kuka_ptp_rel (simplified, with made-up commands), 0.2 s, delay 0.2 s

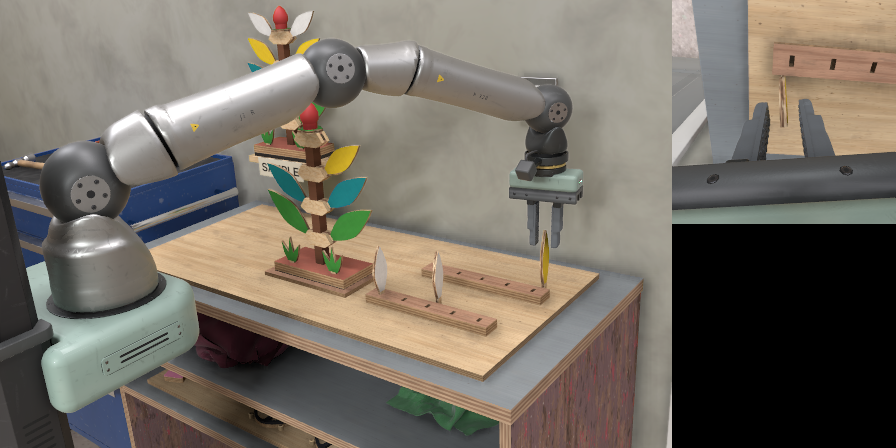R joints 26 69 -16 44 16 69 -47, 650 -371 115, -1 0 -100, -17 99 0, 25. Torso joints 558. Base. Camera -467 -902 593, 70 63 -33, 65 -76 -8

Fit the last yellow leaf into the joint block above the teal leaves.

PTP_REL {A1 -0.01, A2 0.02, A3 0.04, A4 0.29, A5 0.00, A6 -0.30, A7 -0.05}
